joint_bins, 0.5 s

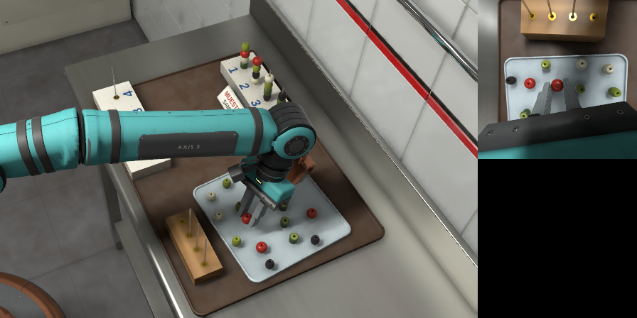R joints 29 14 86 -10 98 -29, 631 -354 51, -36 0 -93, 0 100 0, 22. Camera 109 -810 1132, 44 42 -79, 74 -67 5

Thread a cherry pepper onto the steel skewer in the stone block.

99 113 133 137 142 155 48
